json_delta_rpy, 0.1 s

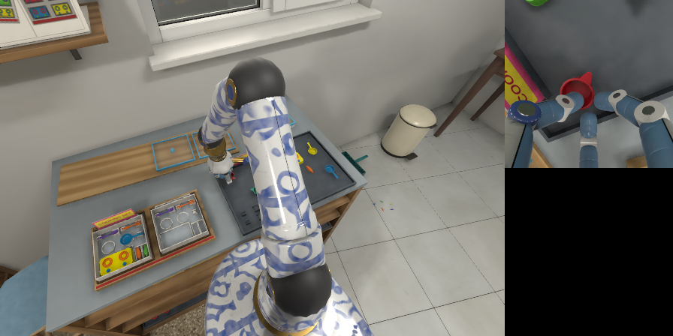R 524 -28 43, 8 -13 -99, -48 86 -16, 14, tips 0 -15 147, 13 7 147, -13 7 146. Base. Camera 7 118 781, 55 -27 -79, -44 -90 0

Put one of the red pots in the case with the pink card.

{"arm": {"position": {"x": 0.2, "y": -0.1, "z": -3.8}}}
